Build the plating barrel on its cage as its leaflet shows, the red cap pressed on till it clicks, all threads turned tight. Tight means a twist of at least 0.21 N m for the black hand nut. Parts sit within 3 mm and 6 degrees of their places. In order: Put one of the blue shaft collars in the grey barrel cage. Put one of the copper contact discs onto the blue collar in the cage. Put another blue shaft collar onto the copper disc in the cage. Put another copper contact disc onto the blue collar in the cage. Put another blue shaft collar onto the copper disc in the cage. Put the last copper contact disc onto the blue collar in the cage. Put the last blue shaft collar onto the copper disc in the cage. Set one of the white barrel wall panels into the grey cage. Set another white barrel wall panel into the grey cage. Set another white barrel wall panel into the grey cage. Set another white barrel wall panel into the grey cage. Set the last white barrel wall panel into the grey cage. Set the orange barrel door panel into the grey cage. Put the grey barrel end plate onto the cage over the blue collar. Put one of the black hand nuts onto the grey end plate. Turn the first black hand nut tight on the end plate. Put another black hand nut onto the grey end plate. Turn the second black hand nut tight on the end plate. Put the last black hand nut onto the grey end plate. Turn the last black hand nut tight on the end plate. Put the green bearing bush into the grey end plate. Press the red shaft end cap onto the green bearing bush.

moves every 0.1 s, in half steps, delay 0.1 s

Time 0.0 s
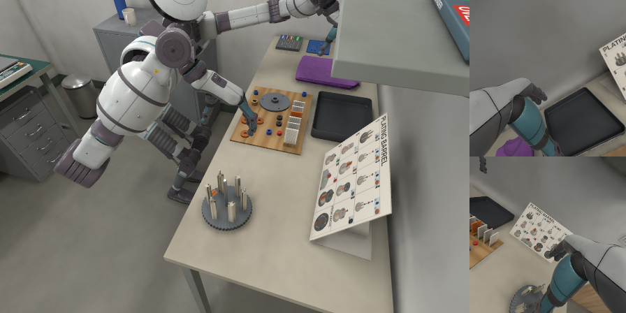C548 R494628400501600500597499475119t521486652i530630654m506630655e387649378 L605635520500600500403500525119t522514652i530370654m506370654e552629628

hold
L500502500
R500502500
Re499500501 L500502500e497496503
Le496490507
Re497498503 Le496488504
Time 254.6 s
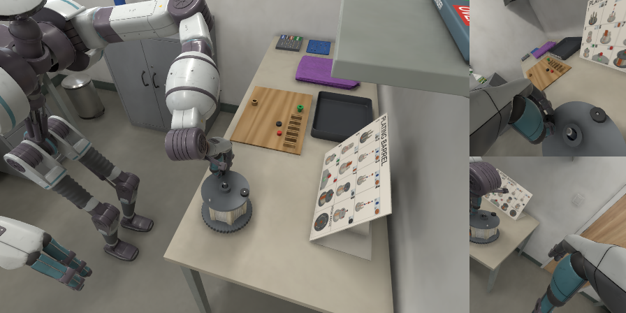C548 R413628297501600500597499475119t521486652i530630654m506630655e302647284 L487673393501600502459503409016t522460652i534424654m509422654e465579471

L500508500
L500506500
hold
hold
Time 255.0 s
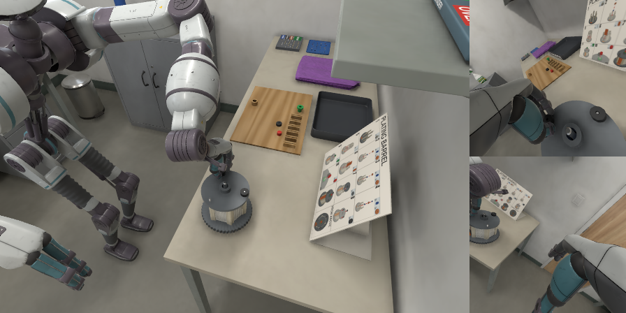C548 R413628297501600500597499475119t521486652i530630654m506630655e302647284 L487674394501600502459503409016t522460652i534424654m509422654e465580471

hold
L500504500499514501500
L500504500494530503500
L500504500494550503500e503478537
L500504500499570501500
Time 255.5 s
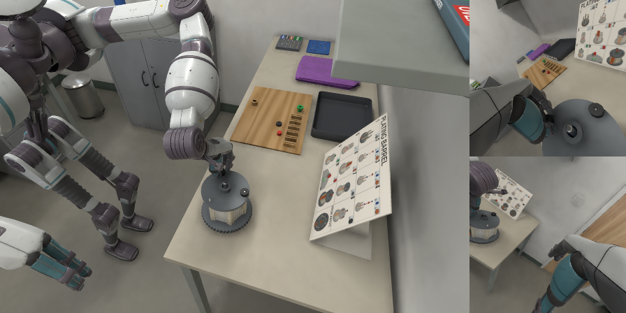C548 R413628297501600500597499475119t521486652i530630654m506630655e302647284 L487674394500600500446500416016t522460652i534424654m509422654e465578476

L500504500500590500500e501466564
L500502500499602501500
L501502501499608501500e501474600
L501504501497610500500e498480609
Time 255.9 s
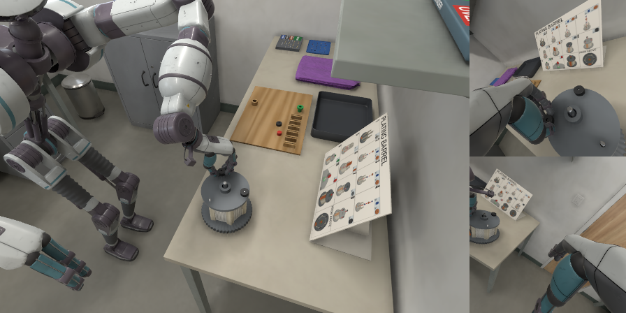C548 R413628297501600500597499475119t521486652i530630654m506630655e302647284 L487674394500600501405500469016t522460652i534424654m509422654e466571491

L501502501496610501500e495490615
L500502500497608503500e494502610
L500502500496598501500e491502590
L500502500496586501500
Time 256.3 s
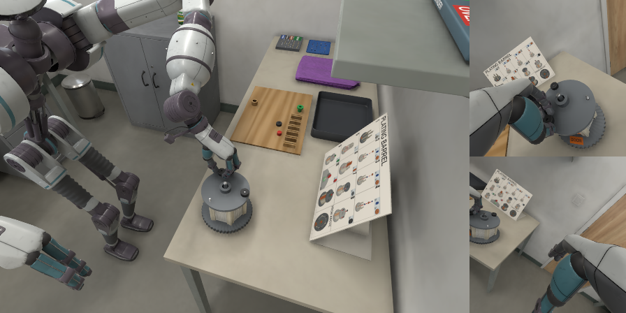C548 R413628297501600500597499475119t521486652i530630654m506630655e302647284 L487674394500600502411499546016t522460653i534424654m509422653e464569512

L500504500497574503500e491494542
L501504499497558503500e490476516
L501504499499546501500e489462494
L500502497499542501500
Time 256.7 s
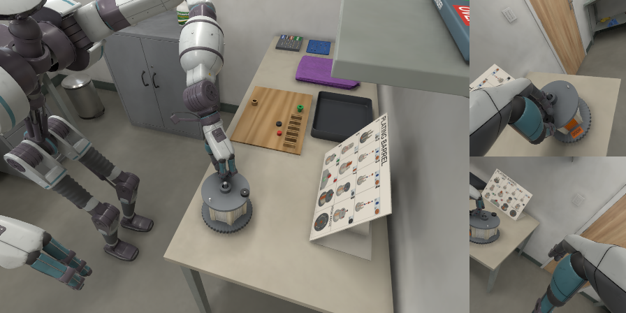C548 R413628297501600500597499475119t521486652i530630654m506630655e302647284 L487674394500600501445499583016t522460653i534424654m509423653e462564516

L501502499499540501500
L501502499499538501500e504518513
L503502497499540501500e515566533
L503504497499542501500e521606547
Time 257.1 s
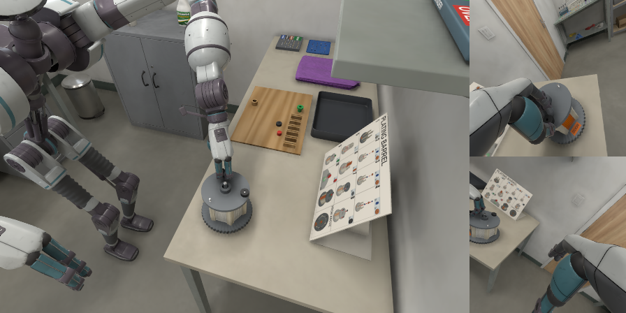C548 R413628297501600500597499475119t521486652i530630654m506630655e302647284 L487674394501600501472499596016t522460653i534424654m509423653e463568519

L503504497499544501500e518618544
L501504499499544501500e514610528
L503502497500546503500
L503504497501556501500
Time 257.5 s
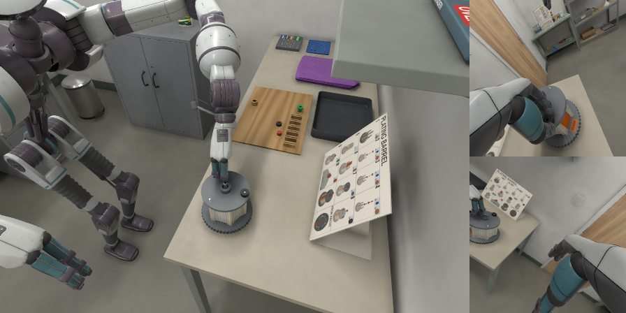C548 R413628297501600500597499475119t521486652i530630654m506630655e302647284 L488674394500600500504500600016t523460653i534424654m509423653e466590525

L501504496500566500500
L501504496499572501500e513560453
L501504496500576503500
L501504496501576501500t501474491i497512496m499512496e512534427
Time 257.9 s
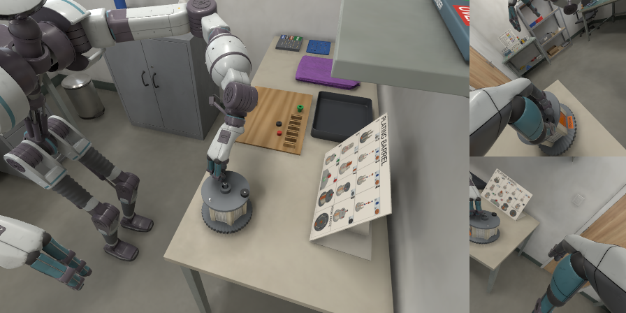C548 R413628297501600500597499475119t521486652i530630654m506630655e302647284 L488674394500600499551500586016t523460653i534424654m509423653e468603517

L501504496501560501500t500490498i499505499m500504499
L500502497501540501500t500501500i501500500m500499500
L500498497503510500500i501500500
L500492497503480500500i500499500e499486516
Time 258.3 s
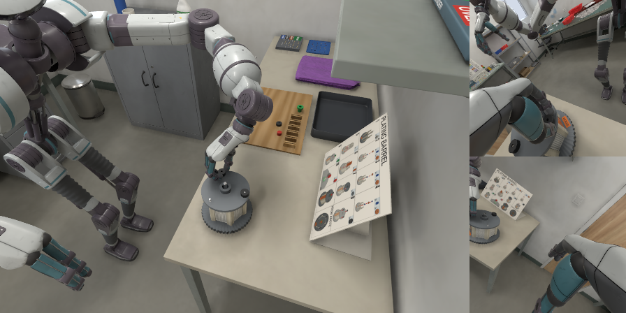C548 R413628297501600500597499475119t521486652i530630654m506630655e302647284 L488674394500600499579501561020t523463653i535423654m509422654e469606508

L500482500501450501500t499500500m500499500e494470548
L499472501500430500500t499501500i499498500m500497500e490458569
L497472503499424499500t499505499i499494499m500494500e487448569
L497484503499426499500t499505500i499495500e486446559
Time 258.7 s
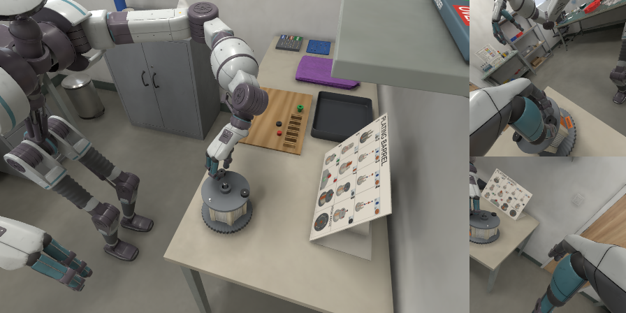C548 R413628297501600500597499475119t521486652i530630654m506630655e302647284 L488670394500600501549499587023t523464653i534421654m509420653e467597520

L499488501497428500500m500497501e484430544
L497492500497434500500i500499501
L497494500499444499500i500499500
L497500500499452499500
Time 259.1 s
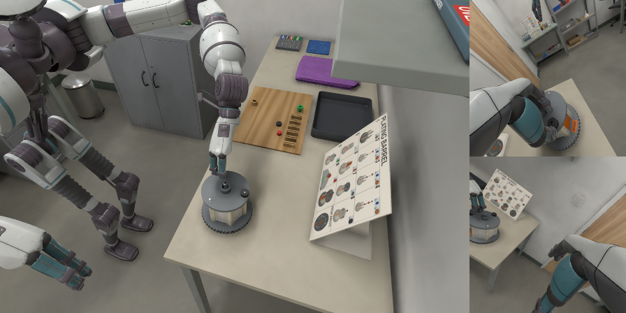C548 R413628297501600500597499475119t521486652i530630654m506630655e302647284 L488668394500600501500499600032t522469653i534416655m509416654e464582525

L499500499499454499500e486422486
L499498501500452500500e489440483
L499498501500452500500e496482496
L497502500501450499500e503510500
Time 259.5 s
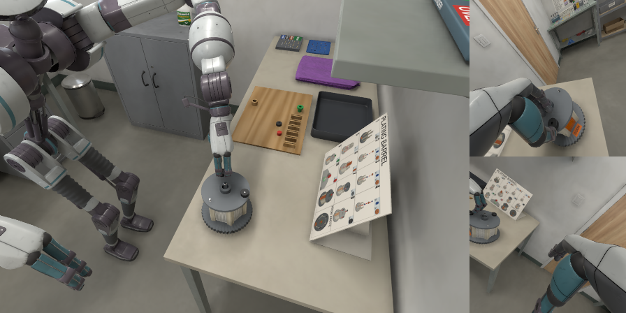C548 R413628297501600500597499475119t521486652i530630654m506630655e302647284 L487668394499600500465499594032t522469653i534416654m509416654e462571524

Re494494500 L500500500501448499500
L501498499500446497500
L500498497500440497500
L497504497501426499500e510504453
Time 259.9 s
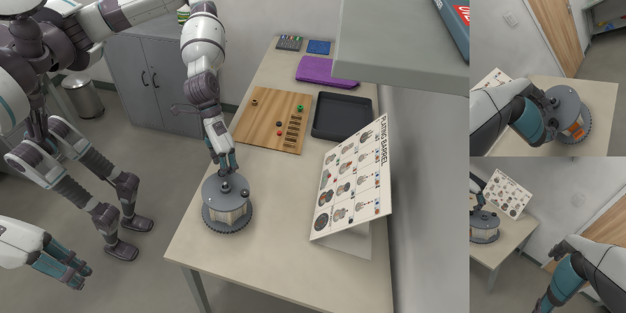C548 R413628297501600500597499475119t521486652i530630654m506630655e301646284 L487668394499600500432500573032t522469653i534416654m509416654e463573521

L500500497501414499500
L500500497504402499500e512494407
L500500497504390499500e509490384
L500500497504384499500
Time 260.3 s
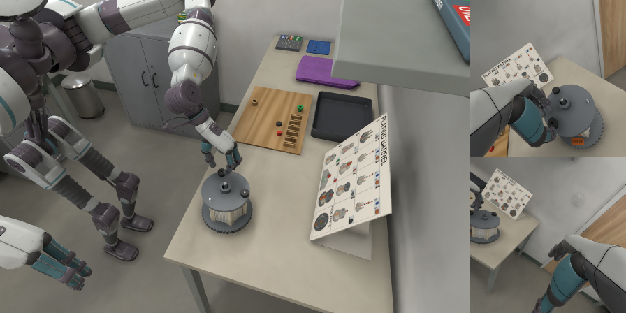C548 R413628297501600500597499475119t521486652i530630654m506630655e301646284 L487668394499600499401499514032t522469653i534416654m509416654e466572504

L499502499506384500500e503514378
L499502499507396499500
L499502499507410499500
L497510497506432500500e499528436
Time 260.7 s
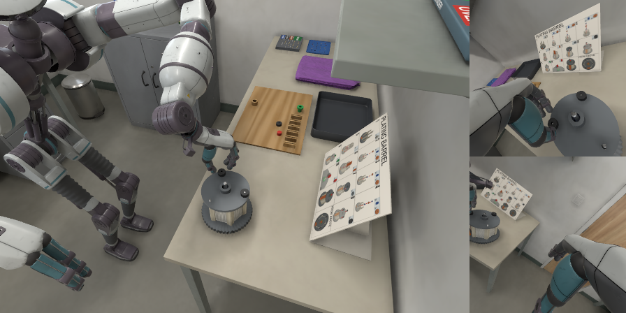C548 R413628297501600500597499475119t521486652i530630654m506630655e301646284 L487668394500600498421499438032t522469653i534416654m509416654e467577484

L499514499504454501500t499499500m500501500e499524453
L497524500504474501500t499495500i500503500m500504500e500522472
L499532501t500492500i500507500m500508500e501522482
L500520500t500490500i500510500m500510500
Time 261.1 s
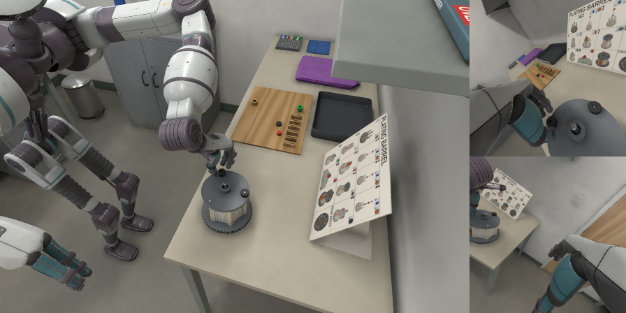C548 R413628297501600500597499475119t521486652i530630654m506630655e301646284 L487672394500600500444500417028t521466653i534417654m509418654e467582477

Lt500496500i500504500m500505500
Lt500497499i499500500m500502499
L499504499t502484495i498506498m499507496
Lt503471489i498513495m499513493
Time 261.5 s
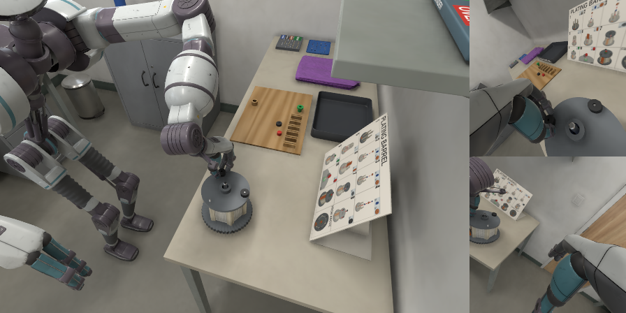C548 R413628297501600500597499475119t521486652i530630654m506630655e301646284 L487673394500600500444500417021t521463653i534421655m509422655e467582477

L500502500500510500500t504467487i498516494m499516493
L500500500500524500500
L501500501499544501500i497516494m500516493
L501500501497562500500e501476547
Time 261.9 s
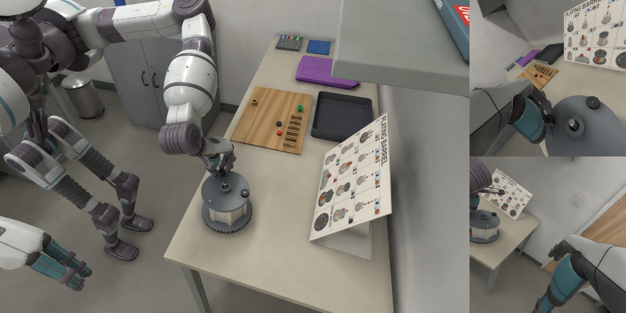C548 R413628297501600500597499475119t521486652i530630654m506630655e301647284 L487674394500600501434501425017t522460652i534422654m508423654e467581480

L501500501497580500500
L501500501497594500500e501474586
L499500501499602501500e498478598
L500500500499604501500e497488607
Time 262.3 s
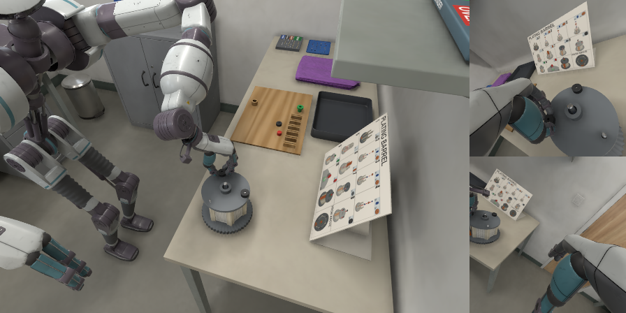C548 R413628297501600500597499475119t521486652i530630654m506630655e301647284 L487674394500600501402500478017t523460653i534422654m509423654e467575496

L500500500496604501500e492496606
L499500501496602501500
L499500501496594501500t502468488e488502585
L500500500497582503500e487486558
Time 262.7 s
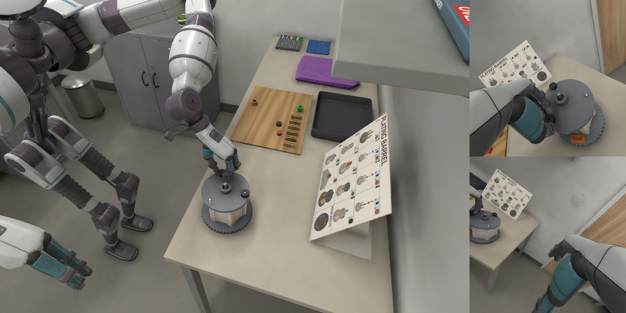C548 R413628297501600500597499475119t521486652i530630654m506630655e301647284 L487674394501600502415500552017t523460653i534421654m509423654e465574516

L500500500497574503500e487472530
L499500499497562503500
L499500499497550503500e493478504
L500500500497544503500
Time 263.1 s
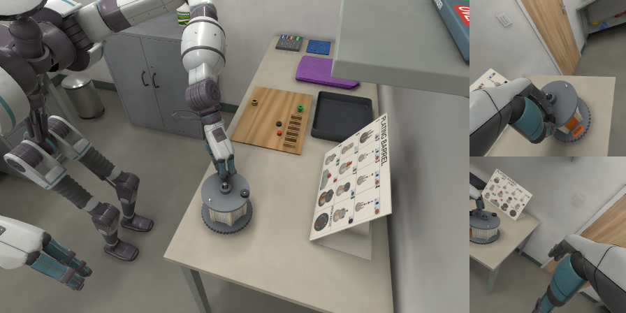C548 R413628297501600500597499475119t521486652i530630654m506630655e301647284 L487674394501600501452500588017t523460653i534422654m509423654e463568519

L501500499499542501500e506532517
L501500499499542501500e513576535
L501500499499546501500t501468487i498517495e515612538
L503500500500550503500e514624528
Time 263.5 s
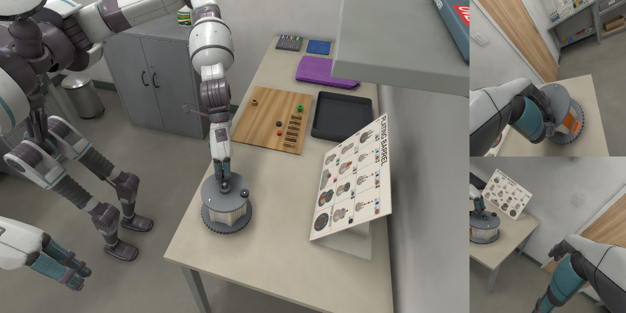C548 R413628297501600500597499475119t521486652i530630654m506630655e301647284 L487674394501600500482500598017t523460653i534422654m509424654e465582525

L501500501500550503500e510616516
L501500501500554500500
L501500501500564500500
L501500499501572501500
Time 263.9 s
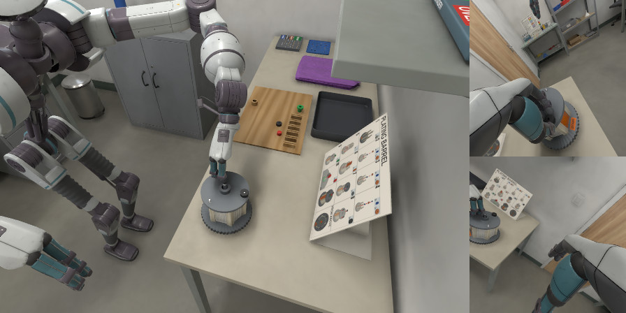C548 R413628297501600500597499475119t521486652i530630654m506630655e301646284 L488674394500600500522500597017t522459653i535422654m509423654e467602524

L501502499501574501500
L500502500501574501500e510526431
L500500500503564500500t501484495i498508498m499509497
L500500500503548500500t501500500i500501500m500501500
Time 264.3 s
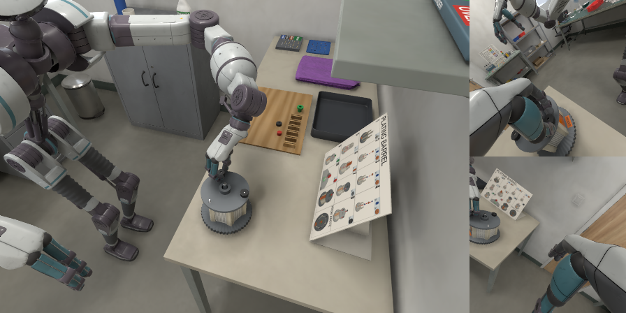C548 R413628297501600500597499475119t521486652i530630654m506630655e301646284 L488674394499600499570501572017t521459653i535422654m509423654e469609511

L499498501503520500500t500501500i500499500m500499500
L500494503503490500500
L501488504501462499500t500499500i500499500m500499500e498478535
L500478503501440499500t500500499i500499500m500499500e494464559
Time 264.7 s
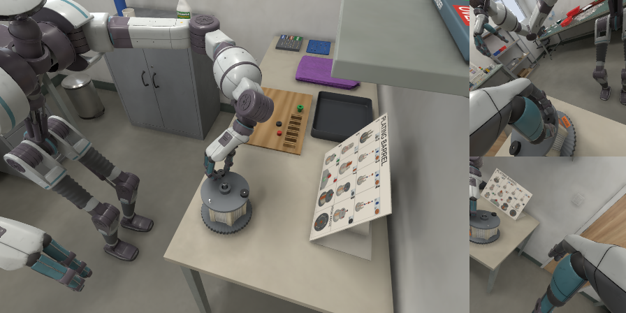C548 R413628297501600500597499475119t521486652i530630654m506630655e301647284 L488673394499600500575501567021t521462653i535420655m509421655e469608512

L500474503501426499500t500505499i500495499m500496499e490458569
L499480501499422499500t500506500i499495499m500495499e487454569
L499486501499422499500t500506501i499497500m500496500e486442559
L499492501497430500500t500503501e487438541
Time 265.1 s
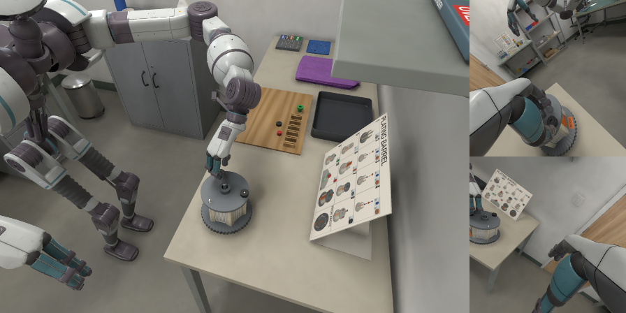C548 R413628297501600500597499475119t521486652i530630654m506630655e301647284 L488669394500600501530499595030t521466652i534416654m509417654e466598524

L499492499497438500500
L497498500499444499500
L499498501499446499500
L499500501499446499500
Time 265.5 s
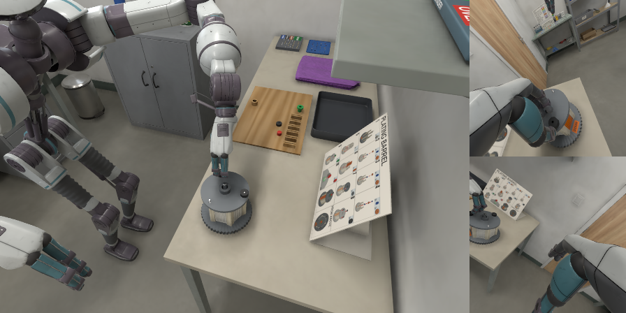C548 R413628297501600500597499475119t521486652i530630654m506630655e301646284 L488668394499600501485499599032t521468653i534416655m509416655e464585528

L497500500499444499500e496472496
L499498499500442497500
L499500499500442497500
L500496497500436497500
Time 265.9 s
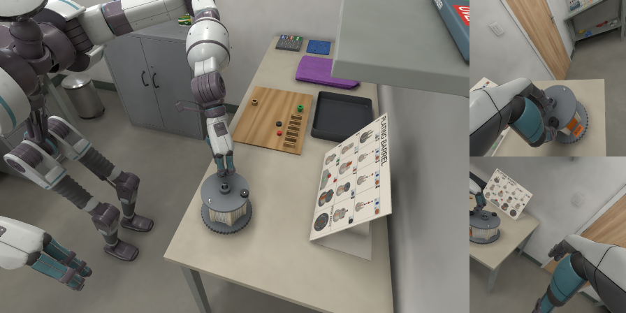C548 R413628297501600500597499475119t521486652i530630654m506630655e302646284 L487668394499600501446499584032t521468653i534416655m509416655e464581526

L499500499501426499500e509496460
L497498497501420499500
L499498496500408497500e513494422
L497504497501396499500e513494397
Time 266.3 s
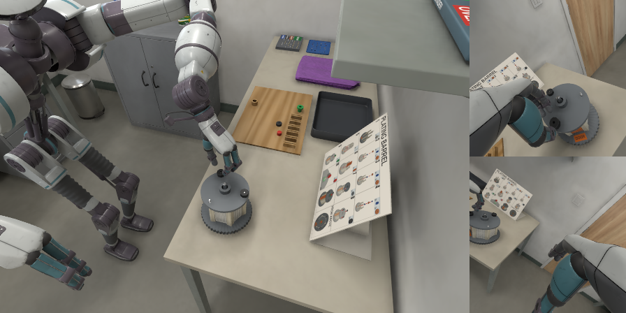C548 R413628297501600500597499475119t521486652i530630654m506630655e301646284 L487668394498600500409499542032t521468653i534416655m509416655e466581515

L500500497503390497500
L499498496504390499500e508510380
L499502496504400499500
L500502497506416497500e499512408
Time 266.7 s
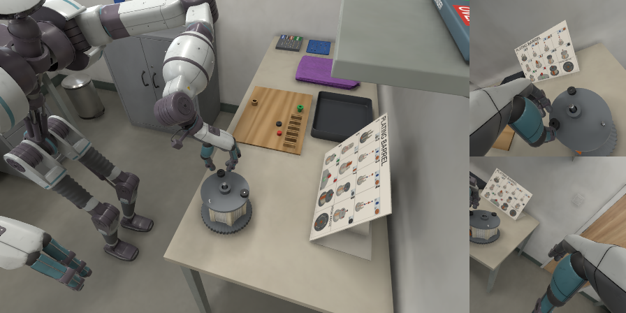C548 R413628297501600500597499475119t521486652i530630654m506630655e301646284 L487668394499600498407498464032t521468653i534416655m509416655e468584494

L499508499504438499500e496500431
L499514499504458499500t500498500i500501500m500502500e496500450
L500524500503478500500t500494500i500505500m500505500e499510470
L501528499501492499500t500491500i500508500m500508500
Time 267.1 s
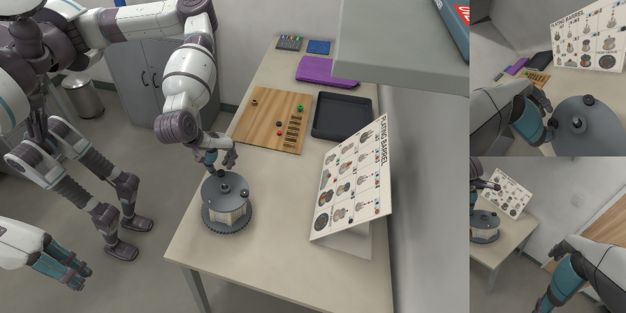C548 R413628297501600500597499475119t521486652i530630654m506630655e301646284 L487670394500600500429500430031t521468653i534416655m509417655e468585483

L500524500t500495500i500507500m500506500
Lt500501500i500505500m500506500
Lt501494498i499502499m500502499
Lt502480494i498507497m499508496
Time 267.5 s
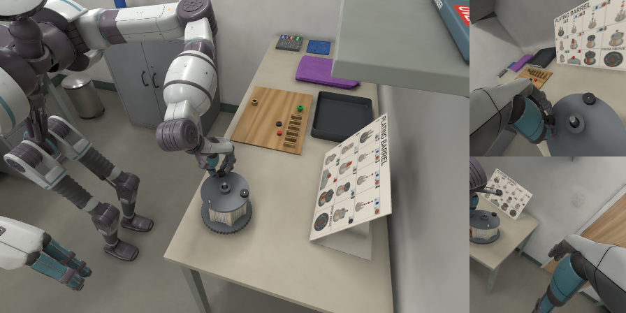C548 R413628297501600500597499475119t521486652i530630654m506630655e301646284 L487674394500600500430500429021t521465654i534424655m509424655e468587482

Lt503467489i498513495m499512494
L501500501500512500500t504463486i498515494m499515493
L501500501500526500500t504465487
L503500503500548500500i497515495
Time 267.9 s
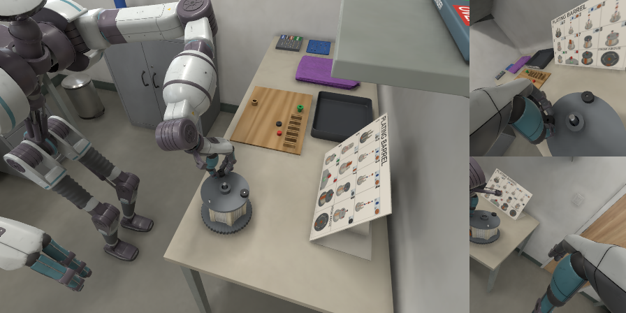C548 R413628297501600500597499475119t521486652i530630654m506630655e301647284 L487674393500600500424500435017t522462653i534425654m509424654e468586484

L503500503500568500500e501476561
L501500504499586501500
L501500504497600500500e497480599
L503500506497606500500e492480612
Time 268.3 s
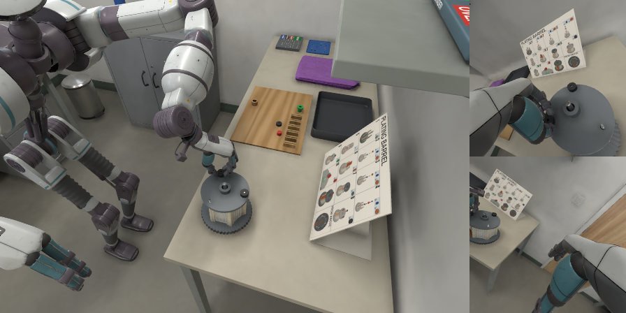C548 R413628297501600500597499475119t521486652i530630654m506630655e301647284 L487674393500600501400500490017t522462653i534425654m509424654e468582499

L503500506497608500500
L501500504497602500500e488502602
L501500504497594503500
L503500503497582503500e487480555
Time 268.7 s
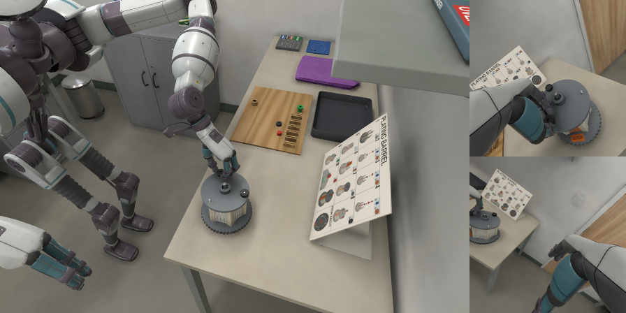C548 R413628297501600500597499475119t521486652i530630654m506630655e302647284 L487674394500600502421499561017t522461653i534424654m509424654e466580518

Re500494503 L503500503496566501500e487466530
L503500503497556500500
L503500503499552501500t502467487
L503500503499550501500
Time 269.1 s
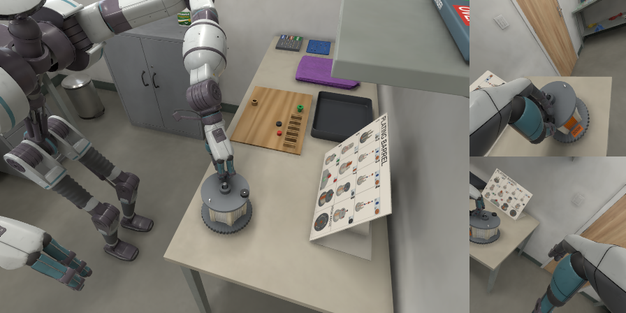C548 R413628297501600500597499475119t521486652i530630654m506630655e301647284 L487674394500600501455499589017t522461653i534424654m509424654e464575522

L501500501499548501500e503530514
L503500500499548501500e508568523
L503500500499548501500e510598527
L503500500499550501500e508608520
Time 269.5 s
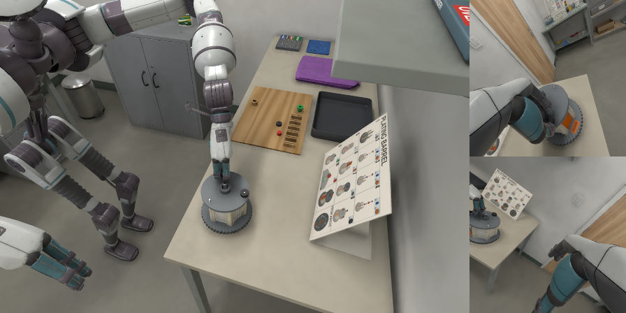C548 R413628297501600500597499475119t521486652i530630654m506630655e302647284 L487674394500600500490500599017t522461653i534424654m509423654e465587526

L503500500501556501500e507618504
L503500500501564501500e506628486
L503500500499570501500e506620460
L503500500499574501500
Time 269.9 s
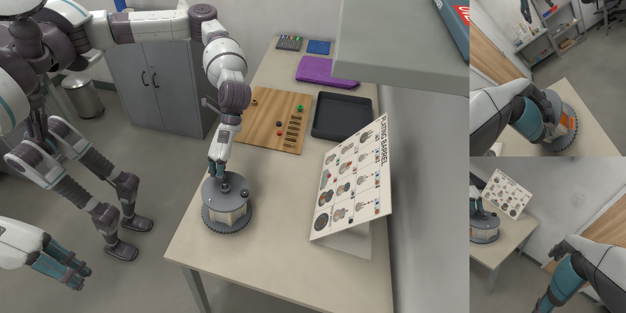C548 R413628297501600500597499475119t521486652i530630654m506630655e301647284 L487674394500600500535500594017t522461653i534424654m509423654e466612524

L503502500501574501500t501472490i497514495m499514494
L501500499503562500500t500488497i499506499m500506498
L501500499503542500500t500501500i500499500m500501500
L501498499503512500500m500499500
